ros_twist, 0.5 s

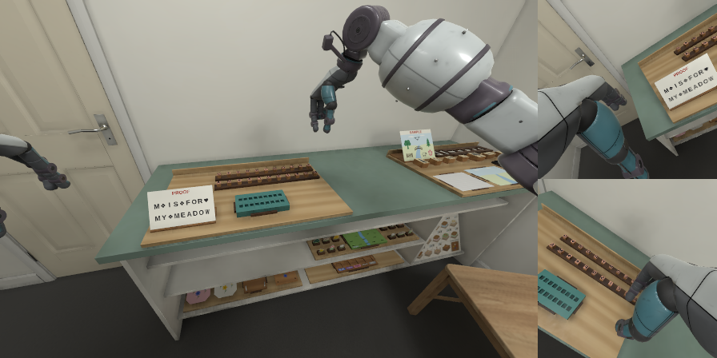R 786 -346 1097, -23 7 -97, 97 3 -23, 24, tips 21 26 153, 22 87 154, 9 55 93. L 637 333 1045, 0 0 -100, -100 0 0, 119, tips 22 14 152, 30 -130 154, 6 -130 154. Base. Head -16 31. Camera 264 -24 1254, 82 -23 -52, -27 -96 0

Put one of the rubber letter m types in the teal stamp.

right_twist: {linear: {x: 0.020, y: -0.125, z: -0.037}, angular: {x: 0.07, y: 0.19, z: 0.03}}
right_gripper: {position: 0.015}
right_thumb: {thumb_x: 0.001, thumb_y: 0.020, thumb_z: -0.003}
right_index: {index_x: 0.002, index_y: -0.019, index_z: -0.002}
right_middle: {middle_x: -0.001, middle_y: -0.001, middle_z: -0.004}
left_twist: {linear: {x: 0.000, y: 0.000, z: 0.000}, angular: {x: 0.00, y: 0.00, z: 0.00}}
left_gripper: {position: 0.119}
left_thumb: {thumb_x: 0.000, thumb_y: 0.000, thumb_z: 0.000}
left_index: {index_x: 0.000, index_y: 0.000, index_z: 0.000}
left_middle: {middle_x: 0.000, middle_y: 0.000, middle_z: 0.000}
cmd_vel: {linear: {x: 0.000, y: 0.000}, angular: {z: 0.000}}
head: {pan: 0.00, tilt: 0.00}
